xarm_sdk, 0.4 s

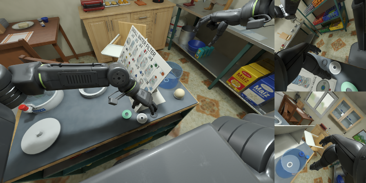R 411 -431 333, 30 8 -95, 92 24 31, 72, tips 13 -3 105, 20 81 105, 5 82 105, -9 34 56, -18 32 50. L 298 -128 123, 0 0 -100, 61 79 0, 76, tips 12 5 105, 20 -84 105, 5 -84 105, -8 -34 56, -18 -32 50. Base. Head -22 54. Camera 121 -29 532, 55 -22 -81, -37 -93 0
right.set_servo_cartesian([410.7, -430.6, 332.7, 161.9, 0.0, 104.3])
right.set_gripper_position(755)
right.move_thumb(12.6, -2.7, 104.6)
right.move_index(19.6, 81.3, 105.2)
right.move_middle(5.3, 81.8, 105.0)
right.move_ring(-8.6, 33.6, 55.6)
right.move_little(-18.1, 32.5, 50.2)
left.set_servo_cartesian([298.2, -127.7, 122.6, -179.9, -0.2, 142.6])
left.set_gripper_position(800)
left.move_thumb(12.4, 4.8, 104.5)
left.move_index(20.0, -83.8, 105.4)
left.move_middle(5.3, -83.6, 105.3)
left.move_ring(-8.0, -34.2, 55.7)
left.move_little(-17.6, -32.4, 50.1)
base.move(0.0, 0.0, 0.0)
head.move(-21.7, 53.7)

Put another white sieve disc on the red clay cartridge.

right.set_servo_cartesian([410.7, -431.3, 332.5, 161.9, 0.0, 104.3])
right.set_gripper_position(757)
right.move_thumb(12.5, -2.7, 104.6)
right.move_index(19.6, 81.2, 105.2)
right.move_middle(5.3, 81.9, 105.0)
right.move_little(-17.8, 32.9, 49.9)
left.set_servo_cartesian([297.5, -128.2, 102.9, -179.9, -0.2, 142.6])
left.set_gripper_position(799)
left.move_thumb(12.5, 4.3, 104.5)
left.move_index(19.9, -83.3, 105.4)
left.move_middle(5.2, -83.2, 105.3)
left.move_ring(-8.0, -34.4, 55.2)
left.move_little(-17.4, -32.4, 50.2)
